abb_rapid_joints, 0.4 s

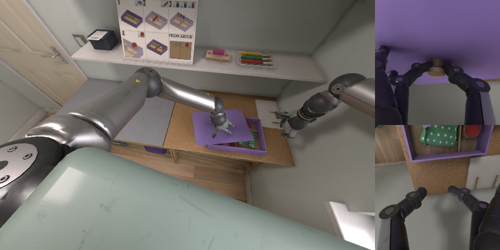R joints 90 49 -101 86 -75 -5 116, 599 -347 228, 11 -4 -99, 98 18 11, 34, tips 0 -27 145, 23 101 131, 0 25 146, -23 102 129. L joints 77 10 -111 82 -45 -33 53, 604 -41 116, 47 -16 -87, 23 97 -5, 13, tips 0 17 144, 23 -81 144, 0 -14 146, -23 -77 145. Torso joints 885. Base. Head 19 57. Camera 123 21 798, 51 18 -84, 32 -95 0
T_ROB_R: MoveAbsJ [89.9,48.9,-101.0,85.5,-74.9,-5.3,116.4], vmax, fine, tool0;
T_ROB_R: g_MoveTo 34.0;
T_ROB_R: Set_thumb [0.0,-26.8,144.7];
T_ROB_R: Set_index [23.0,100.6,131.0];
T_ROB_R: Set_middle [0.0,24.9,146.2];
T_ROB_R: Set_ring [-23.0,102.4,129.4];
T_ROB_L: MoveAbsJ [77.3,10.0,-111.0,82.4,-45.1,-32.6,52.8], vmax, fine, tool0;
T_ROB_L: g_MoveTo 13.2;
T_ROB_L: Set_thumb [0.0,16.5,143.6];
T_ROB_L: Set_index [23.0,-80.8,143.7];
T_ROB_L: Set_middle [0.0,-14.3,146.4];
T_ROB_L: Set_ring [-23.0,-77.2,144.9];
Set_torso [885.0];
Set_base [0.0,0.0,0.0];
Set_head [18.9,57.3];

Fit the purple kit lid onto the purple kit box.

T_ROB_R: MoveAbsJ [89.9,48.9,-101.0,85.6,-74.9,-5.3,116.5], vmax, fine, tool0;
T_ROB_R: g_MoveTo 34.5;
T_ROB_R: Set_thumb [0.0,-27.6,144.6];
T_ROB_R: Set_index [23.0,103.7,127.9];
T_ROB_R: Set_middle [0.0,25.0,146.2];
T_ROB_R: Set_ring [-23.0,102.7,129.1];
T_ROB_L: MoveAbsJ [76.4,-1.1,-111.5,69.0,-41.7,-25.2,43.5], vmax, fine, tool0;
T_ROB_L: g_MoveTo 0.0;
T_ROB_L: Set_thumb [0.0,-3.5,134.6];
T_ROB_L: Set_index [23.0,-77.2,145.0];
T_ROB_L: Set_middle [0.0,19.7,125.4];
T_ROB_L: Set_ring [-23.0,-77.3,144.9];
Set_base [0.1,-0.1,0.0];
